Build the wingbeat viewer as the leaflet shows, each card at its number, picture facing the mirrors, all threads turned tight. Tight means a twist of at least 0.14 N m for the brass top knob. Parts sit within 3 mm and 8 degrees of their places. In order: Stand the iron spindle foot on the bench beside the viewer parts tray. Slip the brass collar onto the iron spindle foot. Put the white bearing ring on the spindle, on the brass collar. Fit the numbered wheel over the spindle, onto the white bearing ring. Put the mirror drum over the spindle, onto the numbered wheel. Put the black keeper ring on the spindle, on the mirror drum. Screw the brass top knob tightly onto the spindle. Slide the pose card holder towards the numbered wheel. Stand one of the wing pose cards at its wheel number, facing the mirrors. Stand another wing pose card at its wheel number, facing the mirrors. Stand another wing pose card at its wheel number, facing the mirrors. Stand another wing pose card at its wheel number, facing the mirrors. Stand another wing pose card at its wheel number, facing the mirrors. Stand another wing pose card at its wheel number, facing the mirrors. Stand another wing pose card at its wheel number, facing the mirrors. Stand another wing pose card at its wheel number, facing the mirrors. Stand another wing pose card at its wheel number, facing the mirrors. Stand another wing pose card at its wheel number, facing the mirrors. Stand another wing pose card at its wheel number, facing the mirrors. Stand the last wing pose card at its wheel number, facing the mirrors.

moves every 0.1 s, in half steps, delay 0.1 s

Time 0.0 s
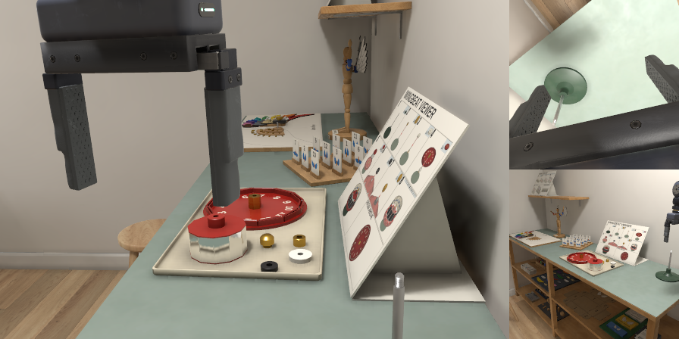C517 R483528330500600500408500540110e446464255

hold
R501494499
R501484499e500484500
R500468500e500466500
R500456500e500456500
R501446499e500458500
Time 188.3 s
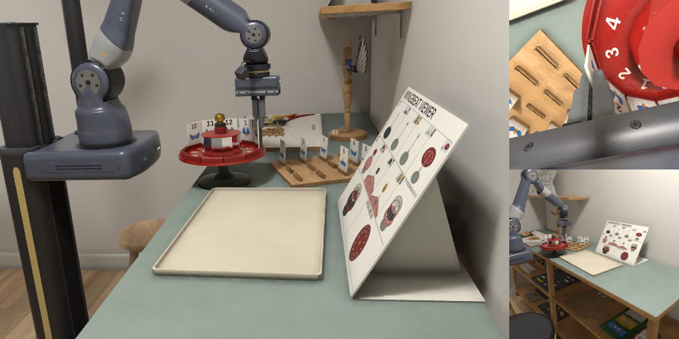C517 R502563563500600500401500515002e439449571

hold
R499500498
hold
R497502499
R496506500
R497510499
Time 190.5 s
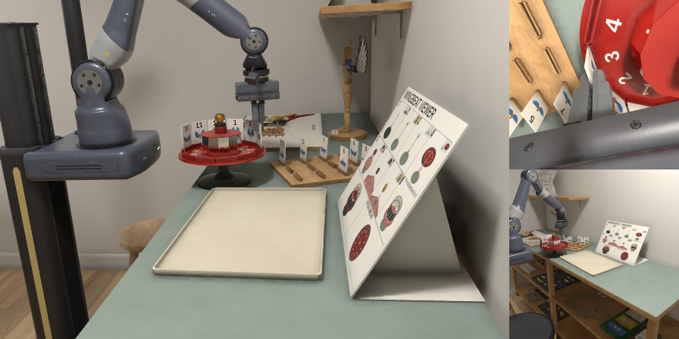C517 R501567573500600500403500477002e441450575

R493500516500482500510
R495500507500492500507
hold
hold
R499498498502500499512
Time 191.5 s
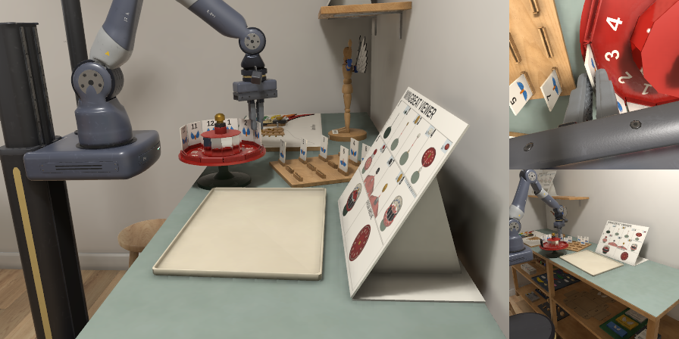C517 R500567577501600500407501462008e440449576

hold
hold
hold
hold
hold
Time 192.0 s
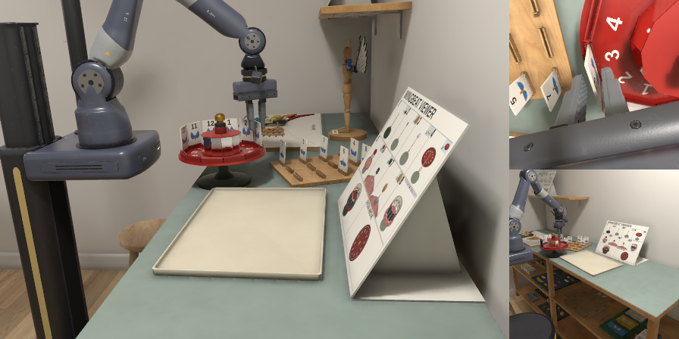C517 R500567577501600500407501462020e440449576

hold
hold
hold
hold
R497476499
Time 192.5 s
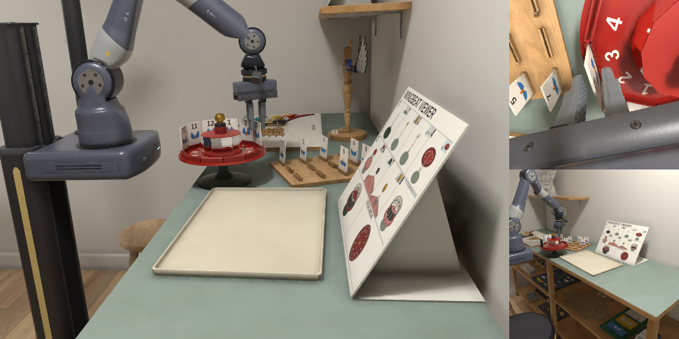C517 R500567577501600500407501462020e440449576

R502454499
R523444503496502500500
R550450507492502498500
R577482510486504496500
R595516513483504494500
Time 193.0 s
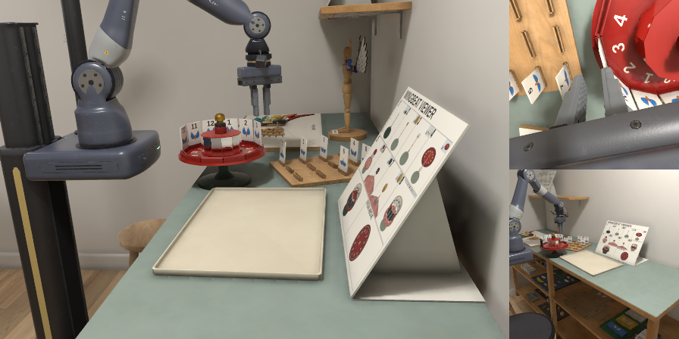C517 R508556578502600496407500464020e440449578

R603534516483504494500
R603536516484506493500
R606536516482506492500
R603534516482504492500
R603532516482504492500
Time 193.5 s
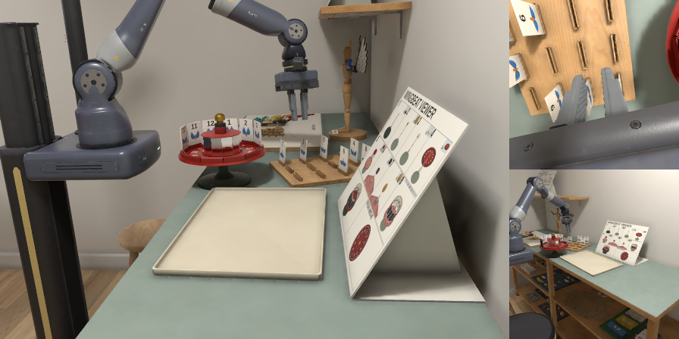C517 R536565583506598479405499468020e462467585

R602532514482506492500
R600532515483506494500
R595530513484504493500
R575524511487502493500
R549514505491502496500
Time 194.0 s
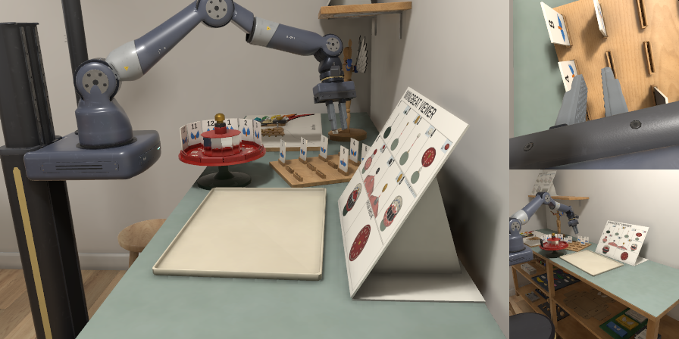C517 R561573587510593465404499472020e477490592

R523506501
hold
hold
hold
R504518495500504500500
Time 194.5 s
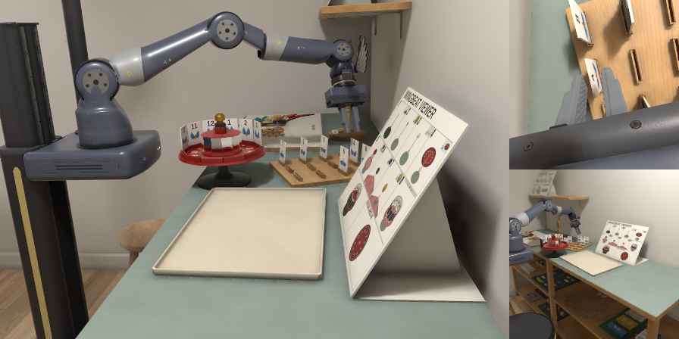C517 R567576588511591461404500473020e481501593

R511536491500506500500
R509546492500506500500
R503540496
R497526499
hold
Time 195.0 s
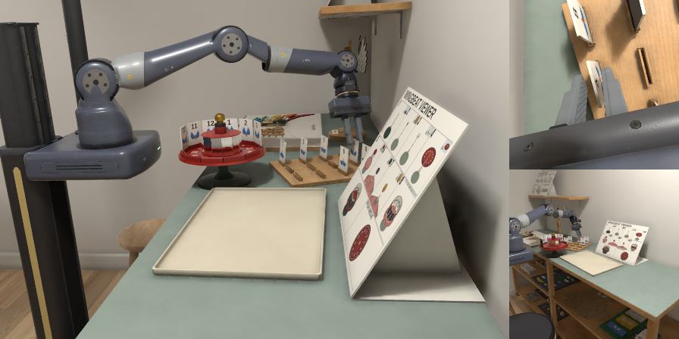C517 R569585587509591460403500477020e483511593

hold
R497498499500500500480
hold
hold
hold
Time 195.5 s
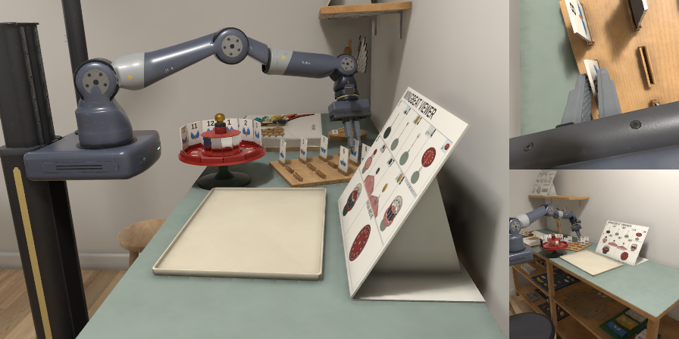C517 R569586587509591460403500477004e484511593

hold
R499498498
hold
hold
R499474498
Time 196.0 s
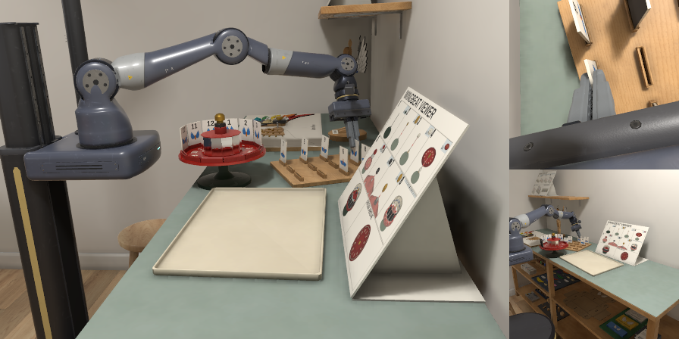C517 R569586587509591460403499477002e484511593

R494452497
R471438484501504497500
R439440470500512500500
R415446458500516500500
R403464454500518500500
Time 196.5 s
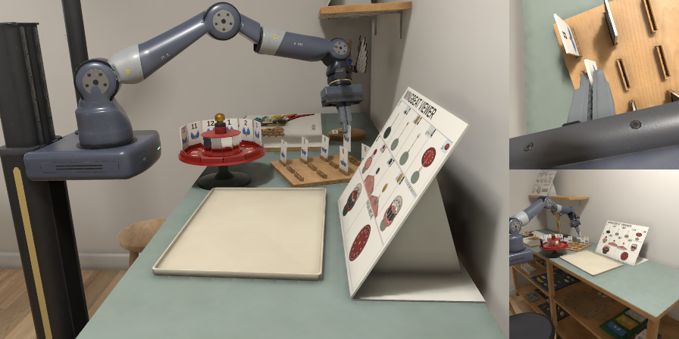C517 R559572581507591460401501484002e476488590

R397470452501520502500
R397472452501522502500
R397472452499522503500
R396472453499520503500
R396472453500520500500
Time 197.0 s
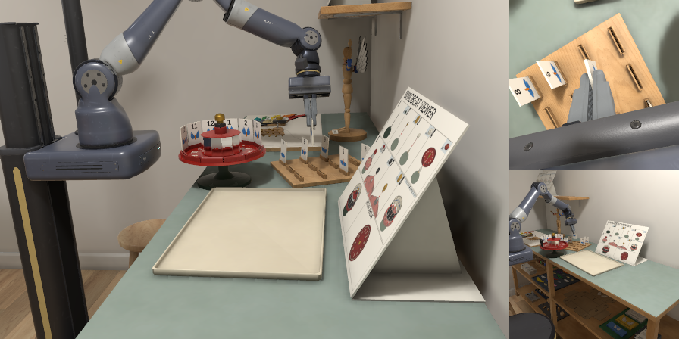C517 R531564569499591459400500502002e461465584

R397474455500520500500
R396486467501516502500
R397500480499512503500
R420508492
R444510502
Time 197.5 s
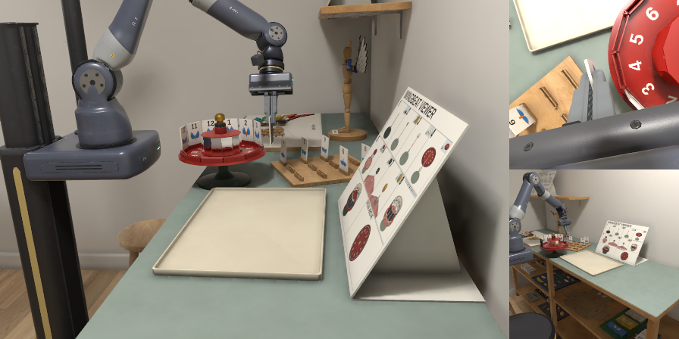C517 R505562561494591460401500515002e446453580

R472508504
hold
hold
hold
hold
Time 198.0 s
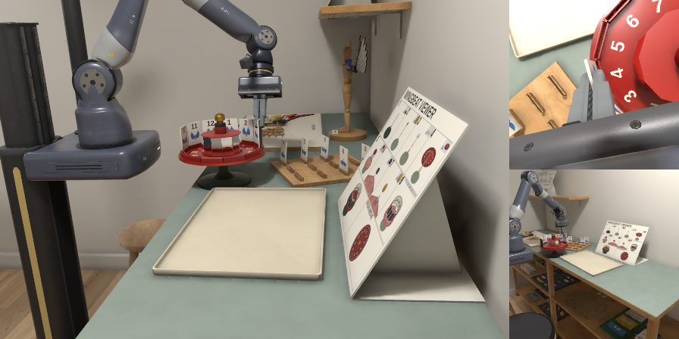C517 R502563562494591460401500515002e444452580

R497502499500502500500
R496504500
R497506499
R497508499
R499510498
R499512498
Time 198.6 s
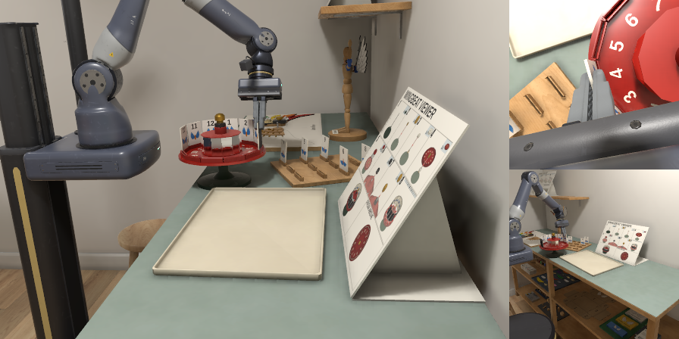C517 R502565562493591460401500516002e446453580

R499512498
R499508498
hold
hold
R499500507502492499500
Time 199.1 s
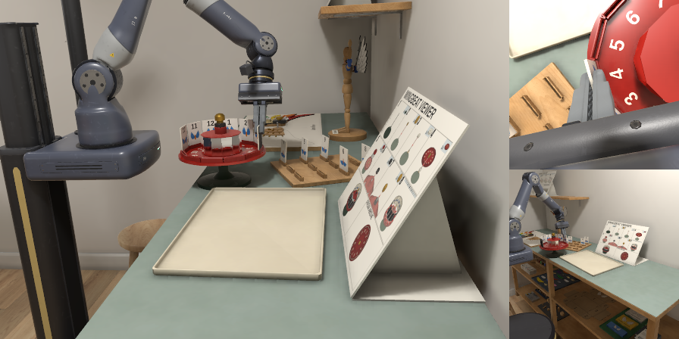C517 R502567562493591460401500516002e447453580

R502500515501484497500
R501498522499474498500
R501498530500468500500
R500500532500464500500
R497500531500462500500
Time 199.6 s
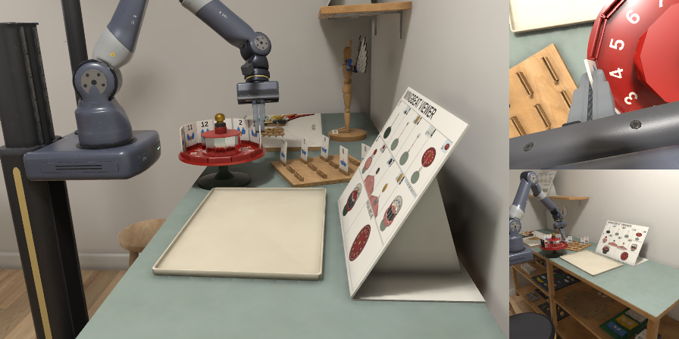C517 R502567567502591459400500495002e444452583

R494500533503462501500
R492498530501466502500
R492498523500474500500
R494500515500482500510
R497500506500490500507
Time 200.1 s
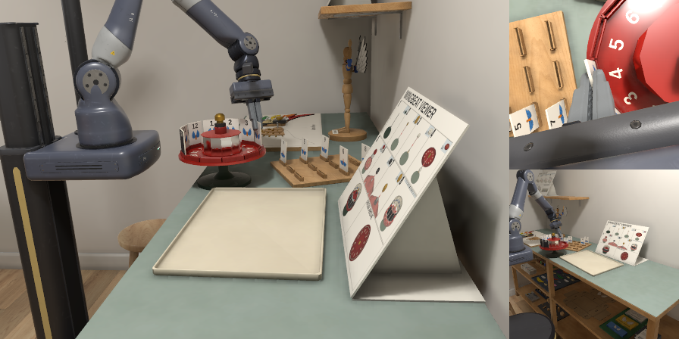C517 R501567576515591462407500464004e439449586

hold
hold
R497498499500500500512
hold
hold
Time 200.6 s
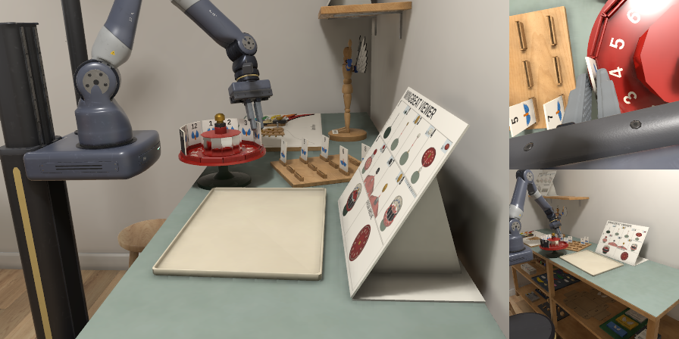C517 R500567576515591462407500462019e439449586

R499500498
hold
hold
hold
R499500498502500499480
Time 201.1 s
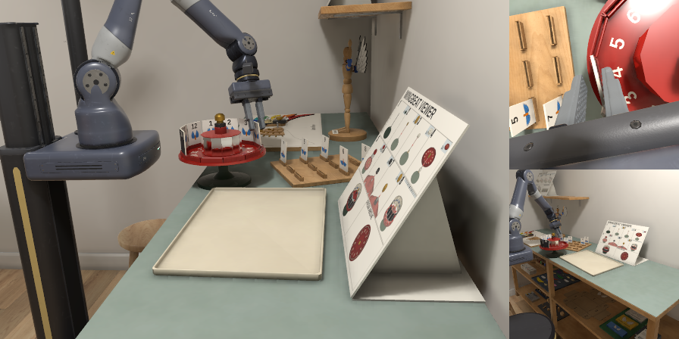C517 R501567576515591462407500463020e439449586

hold
R499498498
hold
hold
hold
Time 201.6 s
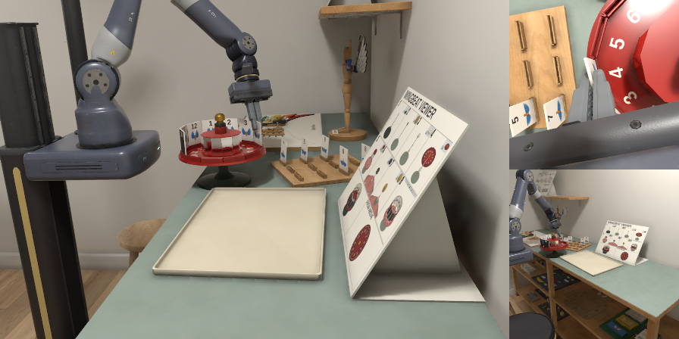C517 R500567576515591463407500463002e439449586

R499500498500500500507
hold
hold
hold
R497498499500500500512
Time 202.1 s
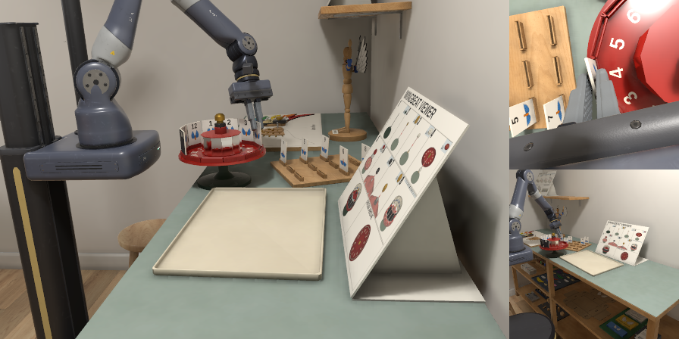C517 R501567576515591462407500463008e439449586

hold
hold
hold
hold
hold
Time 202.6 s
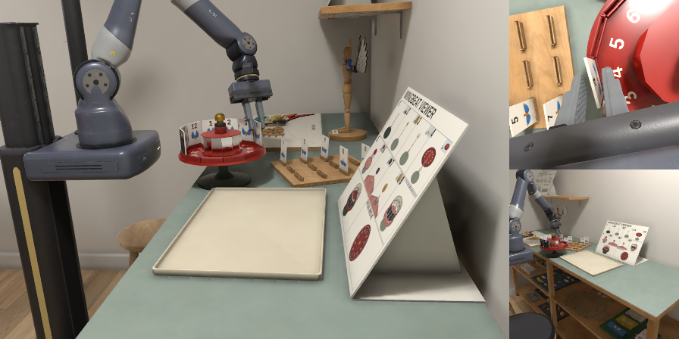C517 R500567576515591462407500463020e439449586

hold
hold
hold
hold
hold
